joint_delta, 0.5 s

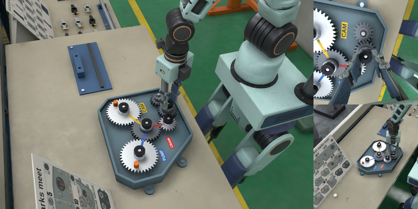R joints -12 9 -20 145 6 26 -127, 299 -32 101, 0 0 -100, -91 -41 1, 31. Torso joints 405. Base. Camera 605 551 828, -27 -60 -75, -94 34 7

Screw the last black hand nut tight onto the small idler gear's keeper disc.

R500500500500500500500487
